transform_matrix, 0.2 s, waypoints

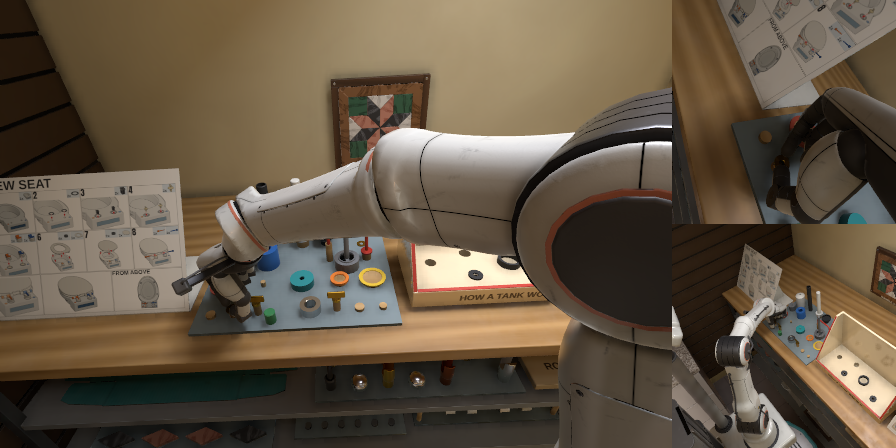R 471 443 23, 0 0 -100, 74 67 0, 4, tips 24 47 155, 25 83 157, 9 61 94, -14 58 84, -31 58 76. Base. Camera -14 215 531, 84 1 -54, -2 -100 -5
matrix: -0.668 0.744 0.000 0.471 0.744 0.668 -0.001 0.443 -0.001 -0.001 -1.000 0.023; gripper: 0.004; thumb: 0.024 0.047 0.155; index: 0.025 0.083 0.157; middle: 0.009 0.061 0.094; ring: -0.014 0.058 0.084; little: -0.031 0.058 0.076
base: 0.000 0.000 0.000

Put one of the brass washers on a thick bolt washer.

matrix: -0.649 0.761 -0.001 0.471 0.761 0.649 -0.002 0.438 -0.001 -0.002 -1.000 0.043; gripper: 0.000; thumb: 0.025 0.051 0.154; index: 0.027 0.080 0.155; middle: 0.009 0.063 0.092; ring: -0.015 0.060 0.082; little: -0.030 0.058 0.074
